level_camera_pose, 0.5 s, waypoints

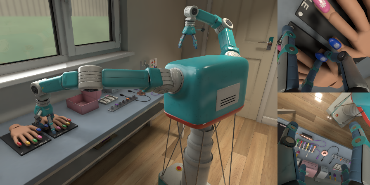R 330 188 1310, 0 100 0, -82 0 -57, 126, tips 0 -73 123, 72 0 123, 0 72 123, -72 0 123. L -473 518 837, -14 99 9, -62 -2 -79, 11, tips 0 11 123, 82 0 120, 0 -13 123, -75 0 122. Base. Camera 560, 0 37 93, 100 0 0
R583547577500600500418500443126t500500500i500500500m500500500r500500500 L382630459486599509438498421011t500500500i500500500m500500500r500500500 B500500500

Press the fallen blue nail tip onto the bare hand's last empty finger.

R582547577500600500418500443126 L382628459487599508438498422024t500506499i510500493m500493500r487500493
